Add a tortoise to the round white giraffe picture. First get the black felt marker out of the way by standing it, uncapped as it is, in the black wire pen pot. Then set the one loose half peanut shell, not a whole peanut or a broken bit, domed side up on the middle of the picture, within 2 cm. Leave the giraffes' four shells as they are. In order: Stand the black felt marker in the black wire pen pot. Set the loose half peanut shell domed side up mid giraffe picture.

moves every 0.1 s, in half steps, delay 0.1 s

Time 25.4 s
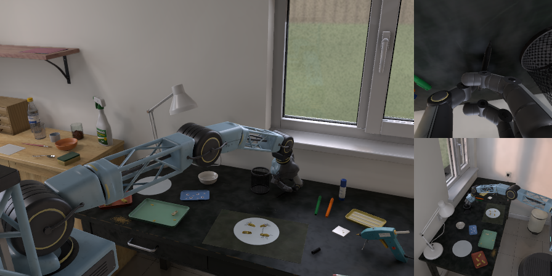C522 R581712618525590535425495566024t500475676i530475643m500523678r470475643e486616515

R500506498i500499498r500499498
R500508500i500499498r500499498
R500500500i500500498r500500498
Rt500499500
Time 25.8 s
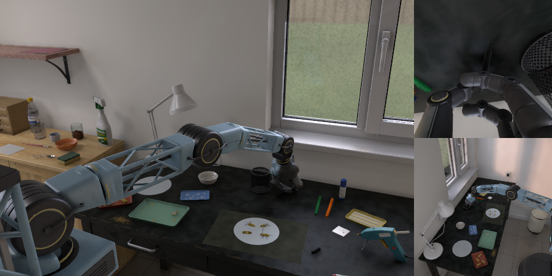C522 R581712618524591535425495566023t500476676i530474640m500523678r470474640e486617515

Ri500500498r500500498
Ri500500498r500500498
Ri500500498r500500498
Ri500500498r500500498
Rt500505500i500500498m500497500r500500498
Rt500502502i500500498m500497501r500500498
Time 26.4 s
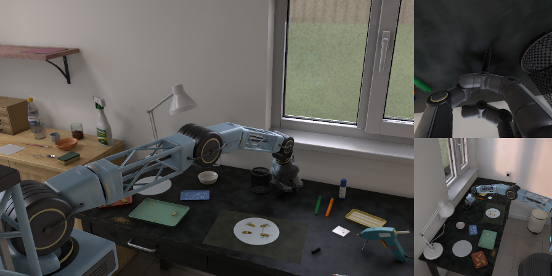C522 R581712618524591535425494566023t500476675i530474637m500523678r470474637e486617515

Rt500506499i500500498r500500498
Rt500509497i500500498m500497500r500500498
Rt500509498i500500498m500496500r500500498
Rt500508498i500500498m500496500r500500498
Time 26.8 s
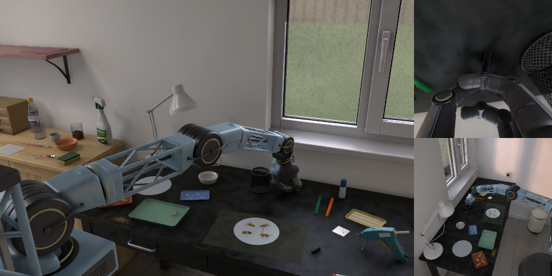C522 R581712618524591535425494566014t500482674i530473634m500520679r470473634e487617515

Rt500504498i500500498m500496499r500500498
Rt500502499i500500498m500495499r500500498
Ri500500498m500495499r500500498
Rt500501499i500500498m500496499r500500498
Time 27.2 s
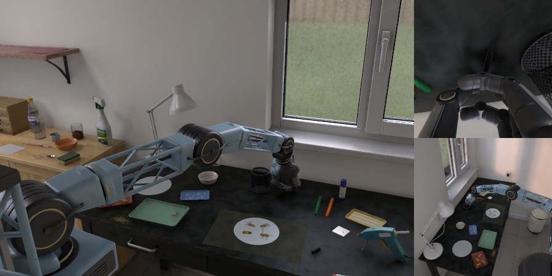C522 R581712618524591535425494566001t500489672i530473631m500514678r470473631e487617515

Ri500500498m500495499r500500498
Ri500500498r500500498
Rt500500499i500500498m500495498r500500498
Ri500500498m500495498r500500498
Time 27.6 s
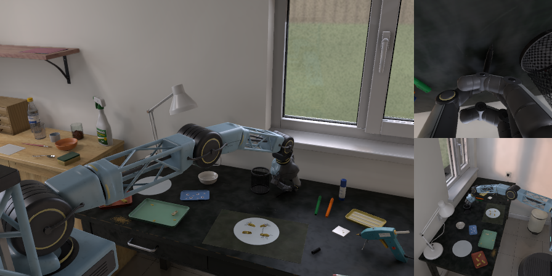C522 R581712618524591535425494566000t500489672i530473629m500511678r470473629e487617515

R500502500t500500499i500500498m500494497r500500498
R500504500t500502499i500500498r500500498
R500506500t500503498i500500498m500495498r500500498
R498504500t500505498i500500498m500496499r500500498
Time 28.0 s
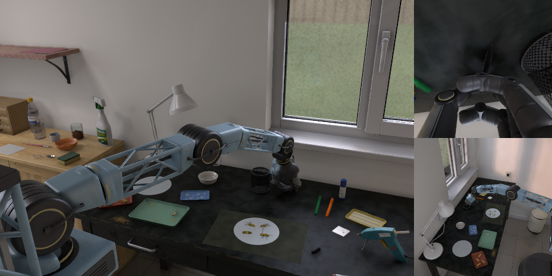C522 R581713618524591535425494566000t500488671i530474627m500508676r470474626e487618515

Rt500507497i500500498r500500498
R499502496t500508497i500500498m500497500
R498502487498502500500t500508497r500500498
R496504477498504500500t500508497i500500498
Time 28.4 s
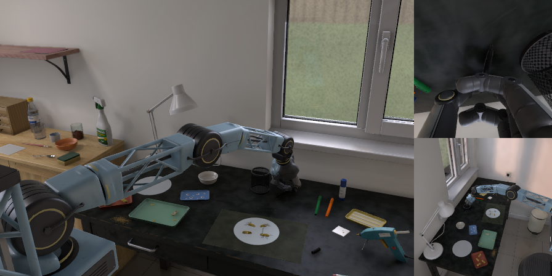C522 R581713618524591535425494566000t500490671i530474625m500510677r470474625e487616515

R494504468500506500500
R493504460500510502500
R492502454500512502500
R490502453498516500500
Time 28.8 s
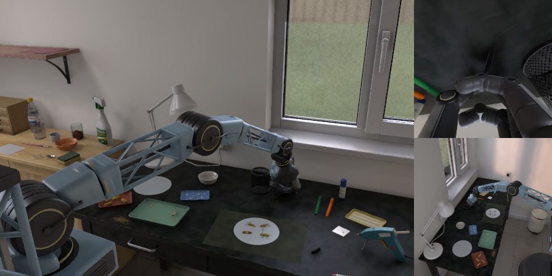C522 R580712611526591534429495570000t500491671i530474623m500511678r470474623e487605513

R486502455498524500500
R483504462498530502500
R484502464498532502500
R486502467498532500500
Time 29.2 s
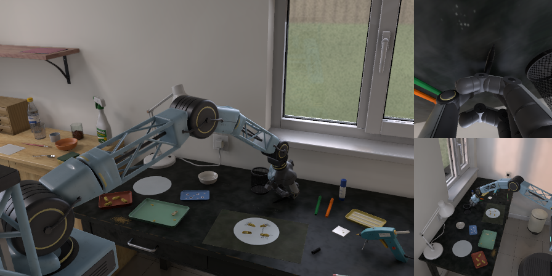C522 R578712602531591529441494581000t500492671i530474623m500511678r470474623e483592514

R486502469498532500500
R485504471498532500500
R485504473498532500500
R485502473498532500500
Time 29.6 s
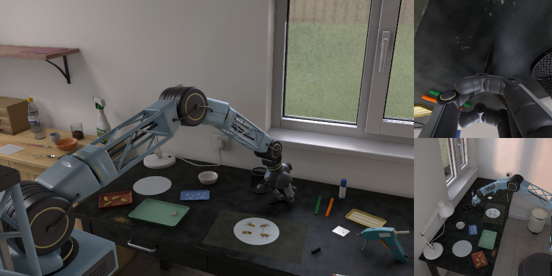C522 R575712595537591521461494592000t500492671i530474623m500512678r470474623e475586519

R484502475498532502500
R486502477498532502500
R486504477498532500500t500499499i500500498r500500498
R484504479498532500500t500499500m500496499
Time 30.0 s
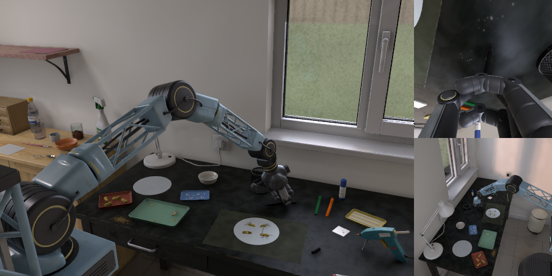C522 R572712590540591512484494598000t500493670i530474623m500512678r470474623e467584525

R504500503500494500500
R510500512t500501499i500501498r500501498
Rt500501499
hold
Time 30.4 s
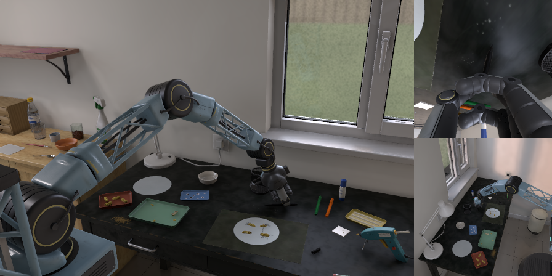C522 R573712589541591511487494599000t500491671i530474621m500510678r470474621e466584526

Ri500500499r500500499
hold
Rt500502499
hold
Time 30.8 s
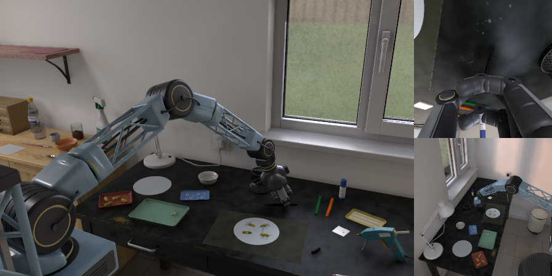C522 R572712589541591511487494599000t500491670i530475619m500510678r470475620e466584526

hold
hold
hold
R500504500
R500506500
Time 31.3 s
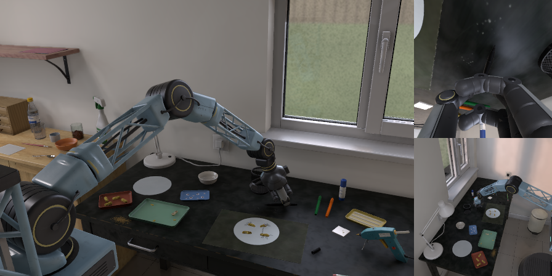C522 R572712589541591511487494599000t500491670i530475619m500510678r470475620e466584526

R500500500
hold
hold
hold
hold
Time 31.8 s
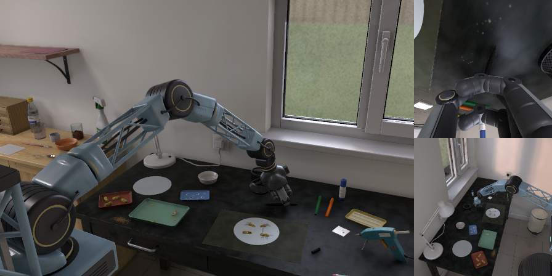C522 R572712589541591511487494599000t500491670i530475619m500510678r470475620e466584526

hold
R500502500t500502499
R500504500500502500500
R495504495500508500500
R490504490500516500500
R487502485500524500500t500501499
R483502483498528500500
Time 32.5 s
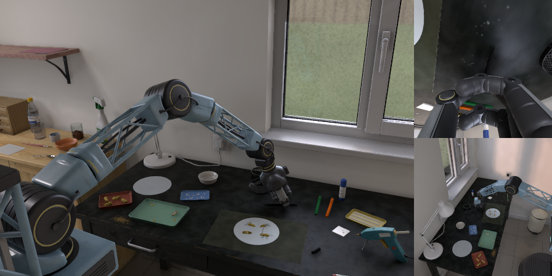C522 R571712588541591509493493600000t500491670i530475619m500510678r470475620e464585527

R481504480498530500500
R481504480498532500500m500497499
R481502480498532500500t500502499
R481502480498530500500
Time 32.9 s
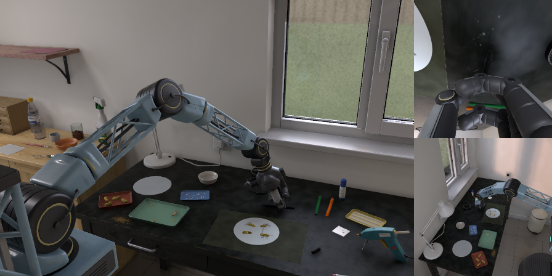C522 R567712584542591498517494598000t500491670i530475619m500510678r470475620e455587533

R481502482500530500500
R483504481500530500500
R485504483498526502500
R488504486498522502500
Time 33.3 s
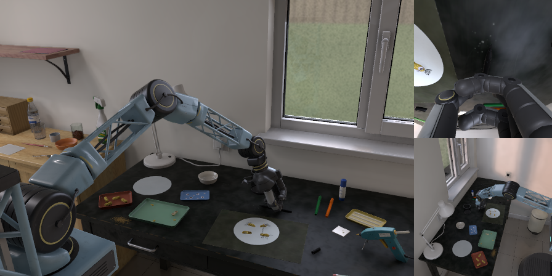C522 R564712580541591490538493592000t500491670i530475619m500510678r470475620e451589536

R493502493
R496502497500504500500
hold
hold
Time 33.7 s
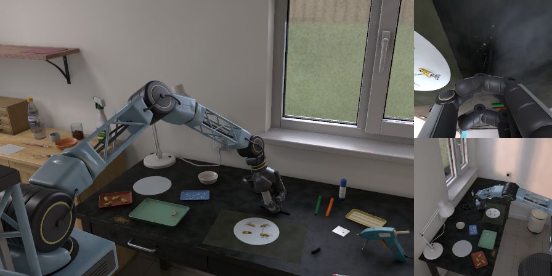C522 R562712578540591487545493589000t500491670i530475619m500510678r470475620e450589537

hold
R500498500
R500494500
R502490500500500502500
R506484499502500509500t500503498
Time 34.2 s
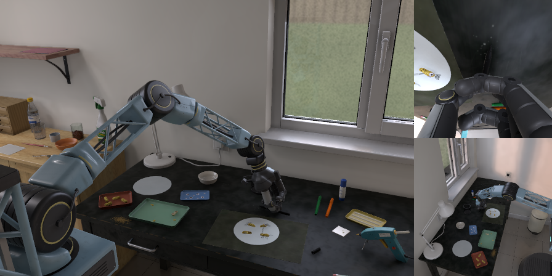C522 R562711578540591487545494589000t500491670i530475619m500510678r470475620e450589537

R513482498507502516500
R513486496506502513500
R504496499503500507500
hold
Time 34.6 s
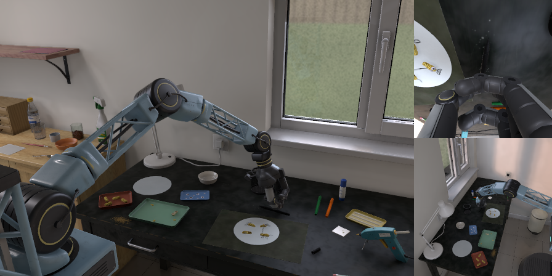C522 R564708577532594489546495589000t500492669i530475619m500510678r470475620e456586532

hold
Rt500503498
R500500500t500501500i500501505m500500501r500501505
Rt500479511i500520539m500523507r500520538
